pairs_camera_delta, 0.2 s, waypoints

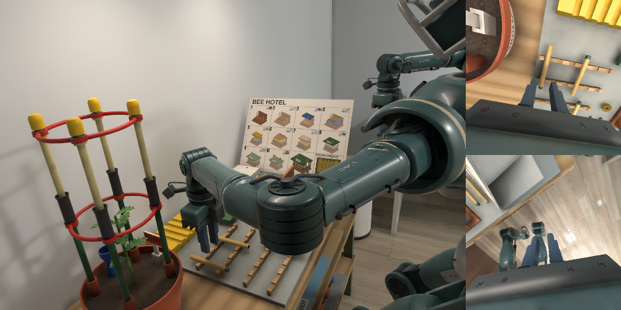R 523 -99 1099, 10 93 36, 77 -30 57, 18. L -55 210 760, 10 92 38, 53 -37 76, 26. Base. Camera 566, -11 -92 -37

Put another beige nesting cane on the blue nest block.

R: position x=+0 y=+0 z=+0 | L: position x=+4 y=+28 z=+11 rotation rx=-0.1 ry=-0.4 rz=-0.2
